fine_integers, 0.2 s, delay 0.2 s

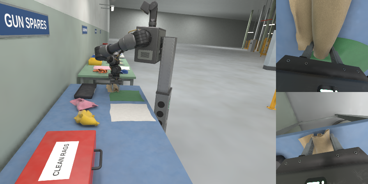R 474 -187 814, 0 0 -100, -88 -48 0, 52. L 365 -12 815, 0 0 -100, -88 -48 0, 51. Base. Camera -291 1475 1351, 26 -91 -32, -95 -30 7
47391,-18748,81433,26987,-16081,66,5173,36493,-1160,81520,-26981,16055,-45,5131,0,0,0

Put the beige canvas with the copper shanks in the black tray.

47406,-18755,81418,26964,-16099,64,4482,36436,-1157,81518,-26991,16063,-45,4548,-3,0,-3
